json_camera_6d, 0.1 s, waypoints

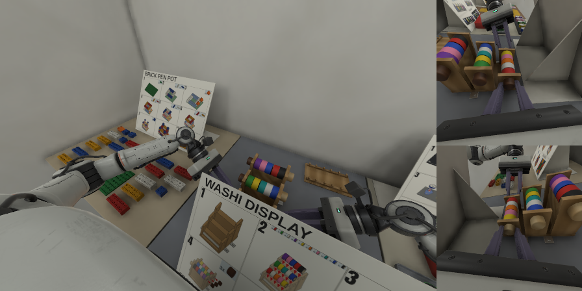R 184 226 439, -79 29 54, 48 -25 84, 31. L 43 175 507, 61 79 0, -50 39 -77, 32. Base. Camera 514, 0 -77 -63
{"right": {"position": [0.184, 0.226, 0.439], "rotation": [-0.382, -0.922, -0.059, 0.476, -0.251, 0.843], "gripper": 0.031}, "left": {"position": [0.043, 0.175, 0.507], "rotation": [0.610, -0.470, -0.638, -0.502, 0.393, -0.770], "gripper": 0.032}, "base": [0.000, 0.000, 0.000]}

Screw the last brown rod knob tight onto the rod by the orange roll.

{"right": {"position": [0.185, 0.227, 0.440], "rotation": [-0.197, -0.911, 0.363, 0.304, 0.295, 0.906], "gripper": 0.020}, "left": {"position": [0.041, 0.175, 0.507], "rotation": [0.297, -0.053, -0.953, -0.425, 0.886, -0.182], "gripper": 0.019}, "base": [0.000, 0.000, -0.001]}
